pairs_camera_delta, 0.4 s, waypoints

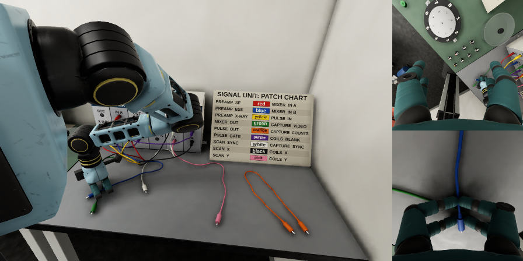R -326 217 685, 0 87 49, 64 38 -67, 0, tips 19 -7 110, 19 9 110, -19 18 108, -19 -8 109. L -666 -138 548, -2 88 48, 69 -33 65, 112, tips 19 66 131, 19 -66 131, -19 -66 131, -19 66 131. Base. Camera 520, 3 -88 -48

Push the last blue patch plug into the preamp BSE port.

R: position x=+0 y=+4 z=+2 rotation rx=+0.2 ry=+0.5 rz=+0.1 thumb thumb_x=+0 thumb_y=+12 thumb_z=-10 index index_x=+0 index_y=-17 index_z=-15 middle middle_x=+0 middle_y=-16 middle_z=-11 ring ring_x=+0 ring_y=+16 ring_z=-13 | L: position x=+0 y=+0 z=+2 rotation rx=-0.1 ry=+0.0 rz=+0.0 | base forward=+0 left=+0 turn_left=+0.0
